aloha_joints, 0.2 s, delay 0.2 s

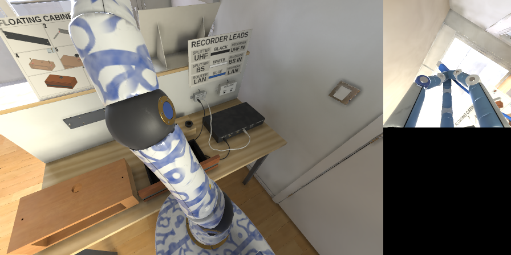R joints -49 24 -92 46 -133 -28 -11, 637 -40 1696, 95 -23 22, 21 -4 -98, 0, tips 0 -3 145, 7 4 146, -7 4 146. Torso joints 545. Base. Camera 5 108 1567, 55 -37 -75, -55 -83 0
[-0.859, 0.423, -1.598, 0.810, -2.317, -0.484, -0.200, 0.00, 0.000, -0.003, 0.145, 0.007, 0.004, 0.146, -0.007, 0.004, 0.146, 0.545, 0.000, 0.000, 0.000]

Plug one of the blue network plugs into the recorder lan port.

[-0.866, 0.371, -1.650, 0.885, -2.341, -0.489, -0.262, 0.30, 0.000, 0.023, 0.125, -0.027, -0.016, 0.113, 0.027, -0.016, 0.113, 0.545, 0.000, 0.000, 0.000]
